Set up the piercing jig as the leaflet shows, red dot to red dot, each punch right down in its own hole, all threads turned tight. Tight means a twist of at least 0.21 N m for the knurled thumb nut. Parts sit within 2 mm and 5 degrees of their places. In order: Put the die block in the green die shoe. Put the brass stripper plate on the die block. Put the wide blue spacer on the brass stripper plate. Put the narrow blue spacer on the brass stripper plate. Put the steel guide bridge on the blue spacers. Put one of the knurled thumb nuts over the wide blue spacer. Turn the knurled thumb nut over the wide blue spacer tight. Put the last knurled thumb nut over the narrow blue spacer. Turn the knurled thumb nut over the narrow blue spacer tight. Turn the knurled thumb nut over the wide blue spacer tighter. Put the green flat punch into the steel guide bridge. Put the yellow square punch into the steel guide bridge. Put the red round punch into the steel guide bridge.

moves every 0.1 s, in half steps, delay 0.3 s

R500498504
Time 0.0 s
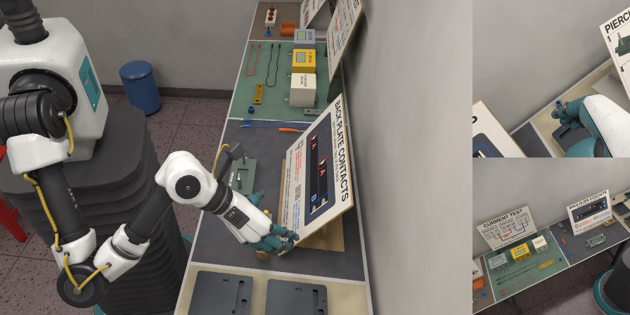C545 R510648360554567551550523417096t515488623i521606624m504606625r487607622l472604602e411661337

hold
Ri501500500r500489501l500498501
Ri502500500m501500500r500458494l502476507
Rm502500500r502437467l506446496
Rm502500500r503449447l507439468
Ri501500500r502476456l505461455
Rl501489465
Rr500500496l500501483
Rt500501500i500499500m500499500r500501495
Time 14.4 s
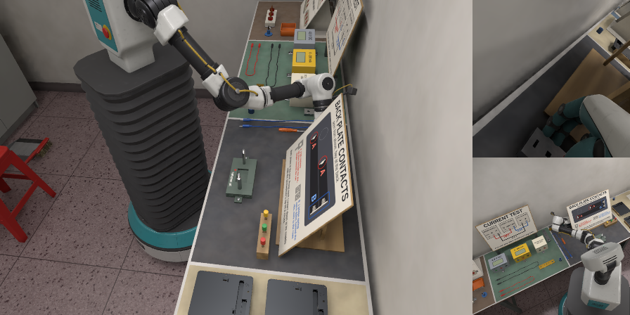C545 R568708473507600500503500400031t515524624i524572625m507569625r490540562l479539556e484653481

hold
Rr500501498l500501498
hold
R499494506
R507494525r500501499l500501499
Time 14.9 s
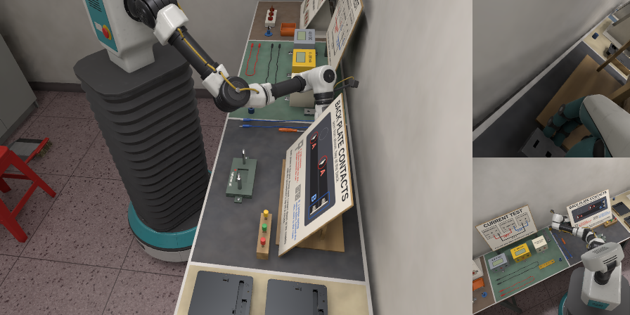C545 R568703473507600500503500400031t515525624i523572625m506569625r490540558l479540552e485651477

R515492548
R520488568500498498500
R518482576499496496500r499501499l500501499
R506464578497490492500
R493444574496482489500
R480428571495478485500
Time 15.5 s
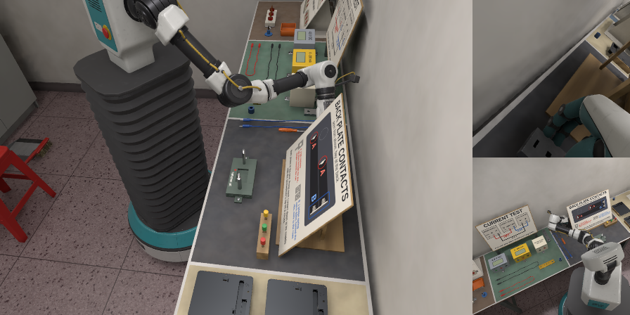C545 R572702484507600500504500400031t515525624i523572625m506569625r490541557l478541551e488654491

R470422568495474483500
R462430572495466483500
R455446579495458485500
R446460583494450489500
R438468584492446491500
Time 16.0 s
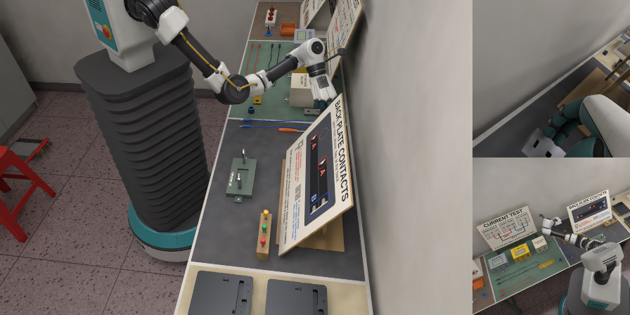C545 R569686503520598498523494403031t515525624i523572625m506569625r490542556l478542551e482660493

R431466577493446493500
R425458570491448496500
R420448555491452496500
R420446543491456496500
R434454528493466495500
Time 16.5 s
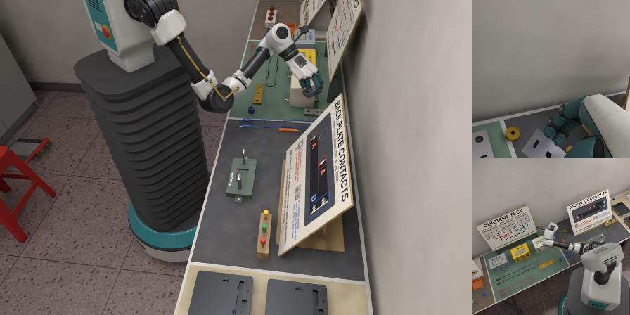C545 R554677524528596503562484423031t515525624i523572625m506569625r490542556l478542551e466670497

R452464517495476497500
R475478509498488498500
R491490504
hold
hold
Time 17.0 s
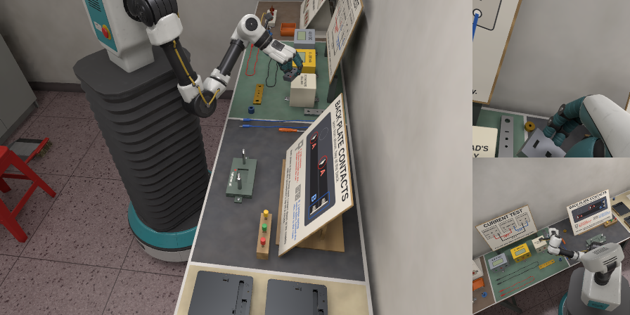C545 R538666532531595506582477447031t515525624i523572625m506569625r490542556l478542551e454674501

hold
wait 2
R496496503
hold
hold
R498494502
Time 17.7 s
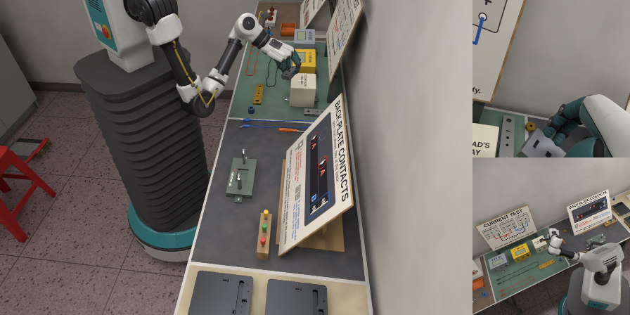C545 R538666532530595506582477448031t515525624i523572625m506569625r490542556l478542551e454674501

hold
B499500501
B496499503
B491497506
B486495509
B481493512
B476491515
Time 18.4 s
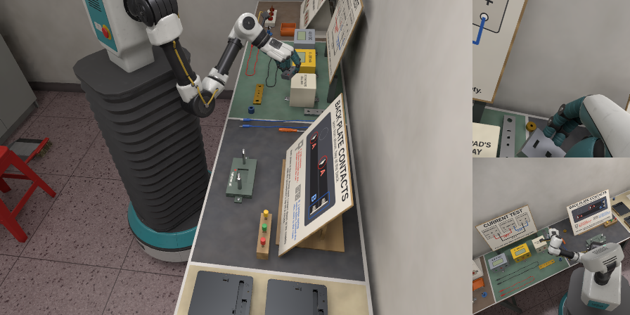C545 R537666533530595506582477448031t515525624i523572625m506569625r490542556l478542551e453674500

B472490517
B468488520
B465487523
B460485526
B457483528
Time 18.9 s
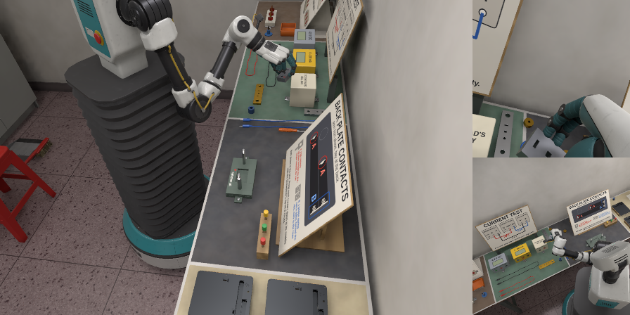C545 R531666528530595508585477453031t515525624i523572625m506569625r490542556l478542551e449674491

B454482530
B450481532
B448480534
B446479535
B445479535
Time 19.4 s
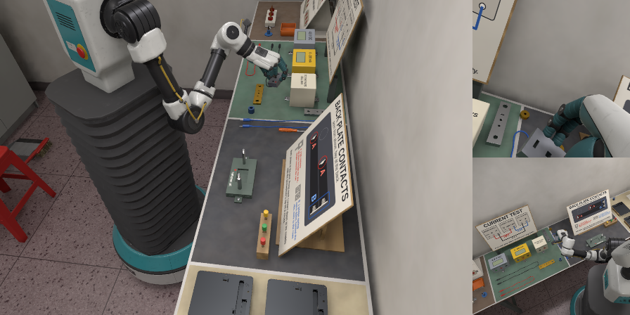C545 R522666520529595511589477462031t515525624i523572625m506569625r490542556l478542551e444674473

B443478537
B441477538
B441477538
B442478538
Rt504527491i499487497r500501500 B441477538
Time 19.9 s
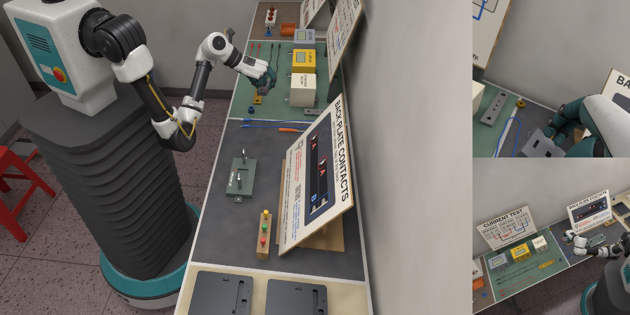C545 R511666508527595514594477474031t515525624i523572625m506569625r490542556l478542551e439674450

B442477537
B443478537
B444479536
B445479535
B449480533
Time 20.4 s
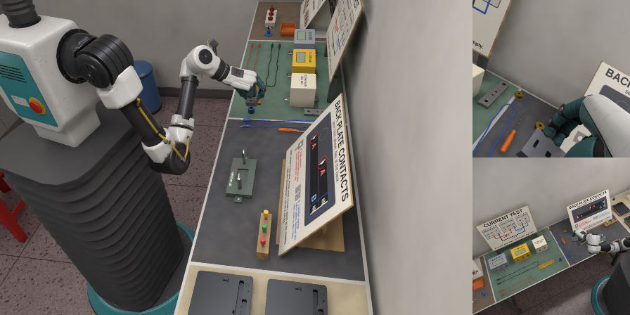C545 R501665492525595518597477487031t516524624i523572625m506569625r490543556l478542551e438674426

B451481532
B453482531
B456483529
B460485526
B463486523
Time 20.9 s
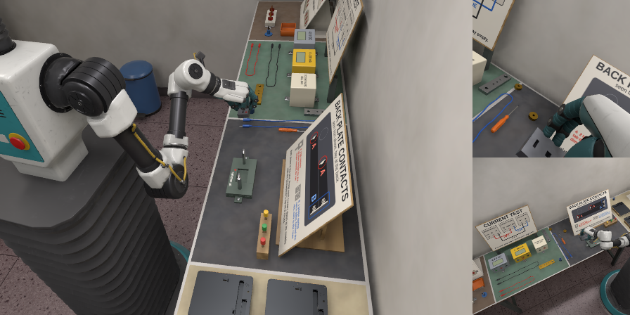C545 R493665477522595522597477501031t516524624i524572625m506569625r490543556l478542551e440674405

B467488521
B471489519
B476491516
B481493512
B485495509
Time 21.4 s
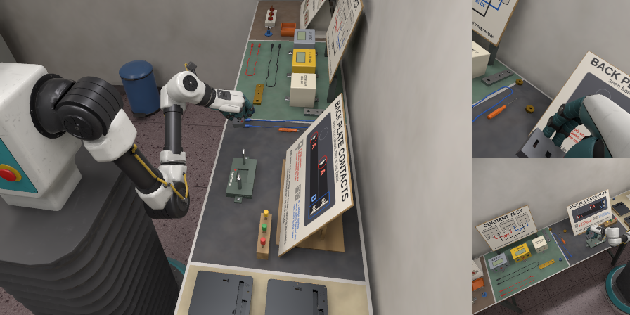C545 R490665467520595523597477509031t516524624i524572625m506569625r490543556l478542551e442674391

B490496507
B495498504
hold
hold
hold
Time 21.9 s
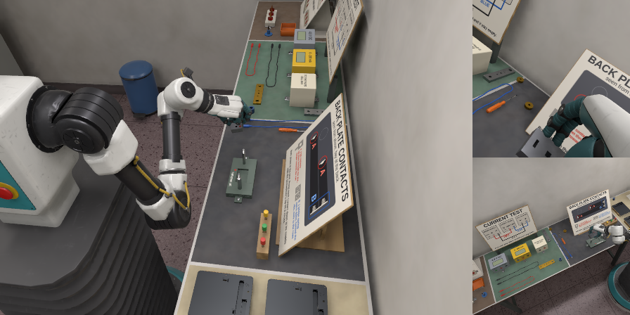C545 R488665462520595524597477512031t516524624i524572625m506569625r490543556l478542551e443674386

hold
hold
R498504499490486501500
R499516502478470502500
R502526504469456503500
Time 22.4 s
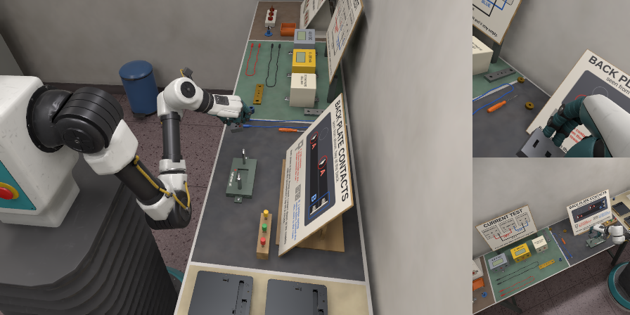C545 R488666463520595524597477512031t516524624i524572625m506569625r490543556l478542551e444674385

R501532505461448503500
R501532505459446504500
R500532504458444506500
R501528503460442505500
R501524498462440506500
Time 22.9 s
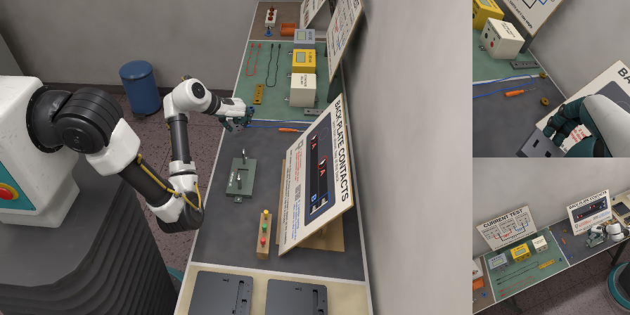C545 R489674463511599501584490553031t516524624i524572625m506569625r490543556l478542551e456670381

R501518494466442508500
R502512492466440508500
R504504489467438509500
R503498486471438511500
R505496482471438514500
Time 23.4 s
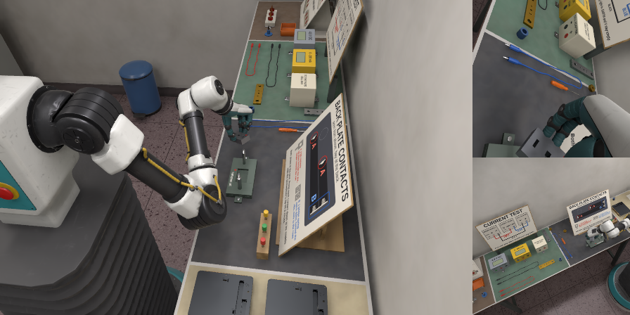C545 R490680461512596475549516586031t516525624i524572625m506569625r490543556l478542551e471662379

R504496481473436515500
R504496481478436515500t501527490i499487497
R503496479481436517500
R505498475485436522500
R505498475489436524500
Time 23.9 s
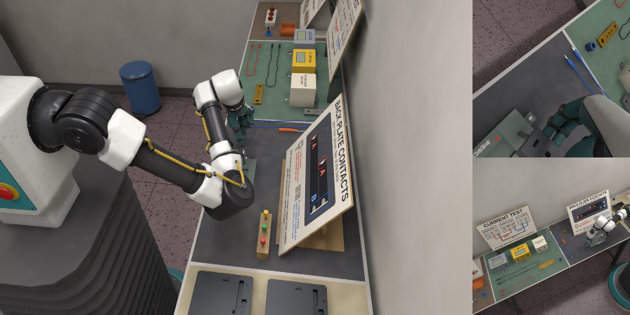C545 R492681456521589460493542590031t516525624i524572625m506569625r490543556l478542551e487647377

R504500477491436525500
R503500479494436527500
R501500478499438530500
R500500479506438531500
R497500480511440534500t504527491
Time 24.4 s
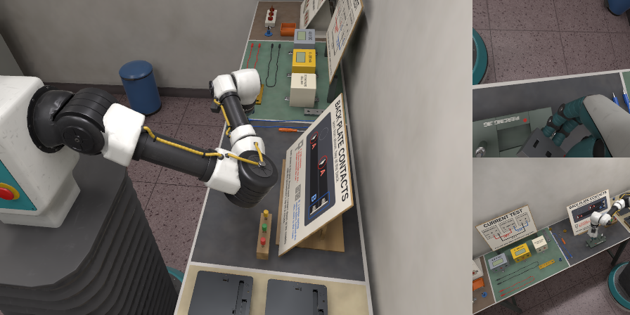C545 R494682450527589464437544563031t515525624i524572625m506569625r490543556l478542551e497631374

R496500484514442536500
R495502485514446536500
R493508489515452534500
R493526492511464525500
R496540495507478516500
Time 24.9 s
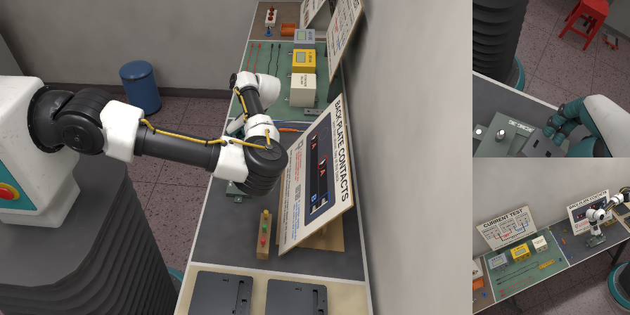C545 R493683446514598484404517520031t515525624i524572625m506569625r490543556l478542551e500623374

R498556496
R498564499
R497562498
R496548500
R497524501
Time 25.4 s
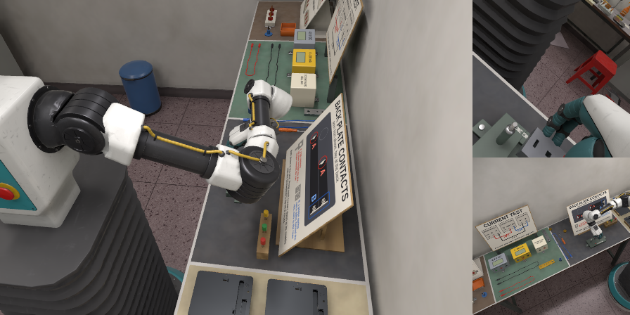C545 R492696444500600493400500499031t515525624i524572625m506569625r490543556l478542551e494637377

R497506501
R498496499
hold
hold
R498494499500498500500
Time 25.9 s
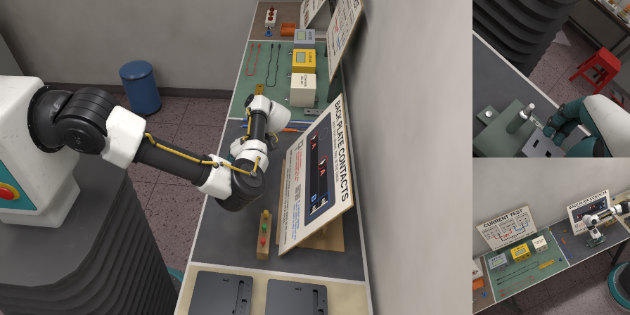C545 R492704444500600493400500499031t515525624i524572625m506569625r490543556l478542551e490643378

R497494501506498506500
R495496501515500513500
R496496500516500516500
hold
R497496501
R496502500
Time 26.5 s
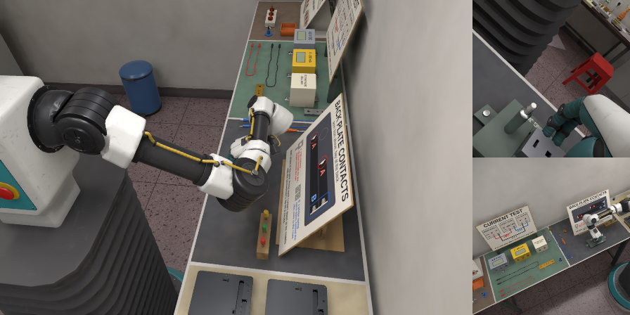C545 R491704445493600501400493498031t515525624i524572625m506569625r490543556l478542551e491640376

R496502500
R498500499
R501496498
R503496495
R501496494499500497500
